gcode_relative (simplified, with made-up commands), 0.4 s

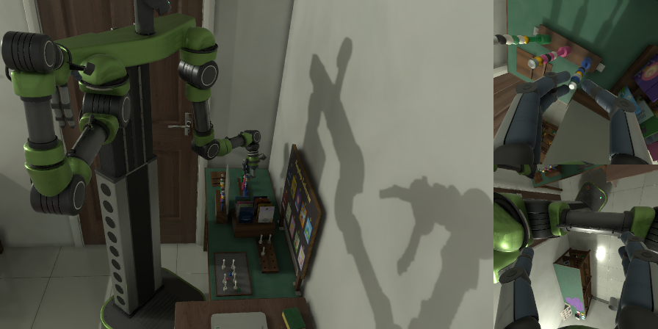R 188 -404 1703, -23 36 -90, 56 -71 -42, 126, tips 0 -75 146, 12 74 147, -12 74 147. L 140 603 889, -22 12 -97, 84 -48 -25, 17, tips 0 18 145, 12 -17 147, -12 -17 146. Base. Camera 1021 -940 2165, -42 71 -56, 83 55 9

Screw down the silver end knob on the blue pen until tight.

T2 G91 G1 X-1.0 Y4.9 Z-0.2 A0.2 B-0.3 C48.0 S17.4
